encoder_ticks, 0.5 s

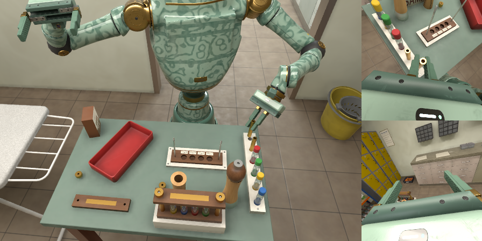R joints 17 74 44 129 -138 87 4, 414 -445 510, 99 -1 -13, -1 -100 -1, 110. L joints 46 48 -50 117 -131 68 -25, 472 118 107, 36 -61 -71, -86 -50 0, 14. Torso joints 402. Base. Camera 1015 -212 808, -66 9 -75, 16 99 -3
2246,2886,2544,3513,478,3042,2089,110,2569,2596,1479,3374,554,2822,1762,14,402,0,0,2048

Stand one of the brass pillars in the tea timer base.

2246,2886,2545,3513,479,3042,2089,110,2708,2429,1408,3325,488,2928,1811,8,402,0,0,2048
